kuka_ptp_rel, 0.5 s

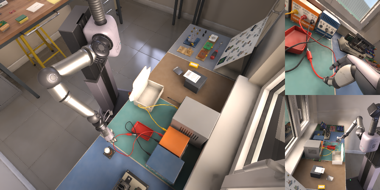R joints 52 124 66 117 -23 17 -30, 201 -502 34, 18 14 -97, 62 -78 0, 14, tips 13 21 105, 13 58 105, 5 37 62, -9 33 55. Torso joints 809. Base. Camera 464 -732 1003, -14 49 -86, 98 21 -4

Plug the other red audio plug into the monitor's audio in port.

PTP_REL {A1 14.31, A2 3.12, A3 -11.22, A4 2.11, A5 -4.12, A6 5.60, A7 13.04}
GRIP(14.2)
